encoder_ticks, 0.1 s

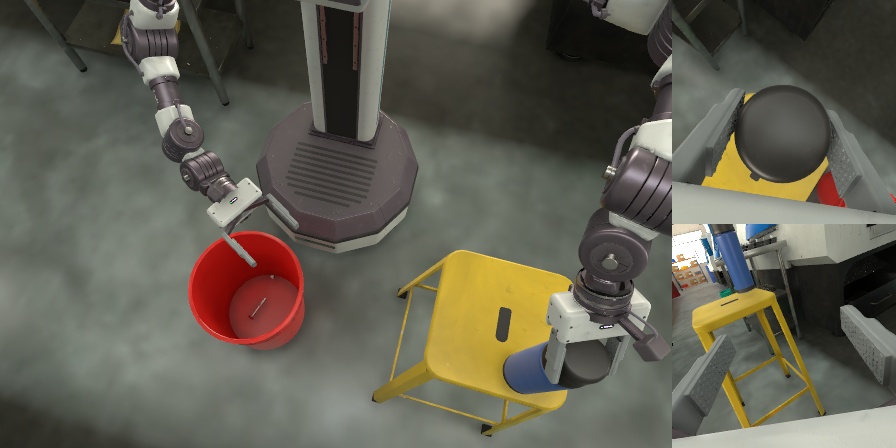R joints 11 29 -47 86 -13 23 -157, 480 12 708, 49 87 -1, 87 -49 0, 104. L joints 109 68 -117 87 -54 -16 -51, 602 549 892, 53 23 -81, 40 -92 0, 71. Torso joints 639. Camera 747 242 1604, -35 -12 -93, -28 96 -2
2172,2373,1518,3024,1900,2314,258,104,3289,2827,716,3038,1435,1864,1466,71,639

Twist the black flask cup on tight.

2171,2373,1518,3024,1900,2315,258,104,3287,2828,716,3041,1437,1863,1467,62,639
